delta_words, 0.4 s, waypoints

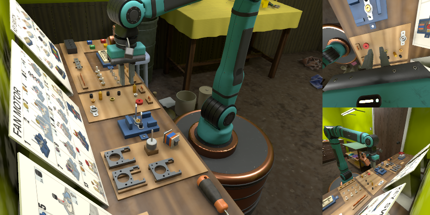R -83 454 794, 1 100 -1, -91 1 -42, 19. Camera 565, 4 57 82, 100 -7 0

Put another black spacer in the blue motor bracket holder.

R left 35 down 38 away 74 cw 1 tipleft 1
